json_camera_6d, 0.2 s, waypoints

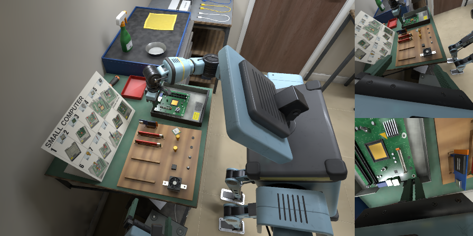R -119 -76 1100, -1 59 81, -26 78 -57, 8. L -78 288 611, 1 -32 95, 81 55 17, 110. Base. Camera 911, 0 -59 -81
{"right": {"position": [-0.119, -0.076, 1.100], "rotation": [0.965, 0.221, -0.144, -0.263, 0.777, -0.571], "gripper": 0.008}, "left": {"position": [-0.078, 0.288, 0.611], "rotation": [0.580, -0.771, -0.265, 0.815, 0.554, 0.173], "gripper": 0.110}, "base": [0.000, 0.000, 0.000]}

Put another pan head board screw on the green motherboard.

{"right": {"position": [-0.120, -0.071, 1.105], "rotation": [0.965, 0.221, -0.144, -0.263, 0.777, -0.571], "gripper": 0.000}, "left": {"position": [-0.078, 0.288, 0.611], "rotation": [0.580, -0.771, -0.264, 0.815, 0.554, 0.173], "gripper": 0.110}, "base": [0.000, 0.000, 0.000]}
